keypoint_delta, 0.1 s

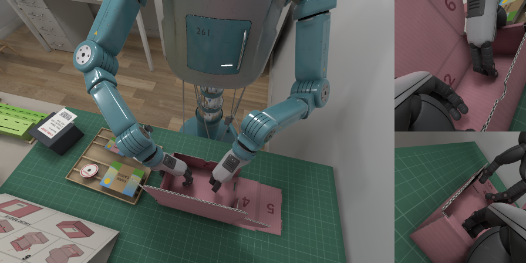R -71 610 182, -9 99 -14, 97 6 -22, 64, tips 15 10 124, 21 92 125, 4 85 125. L 82 571 170, 2 100 2, 65 -3 76, 25, tips 15 -28 124, 21 -68 125, 5 -68 125. Base. Camera 630, 1 86 52, 100 -1 0

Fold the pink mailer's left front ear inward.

R501514502504497500474502507t500500500i503491501m500500500 L514501495492502493491496483t502504501 B500500500
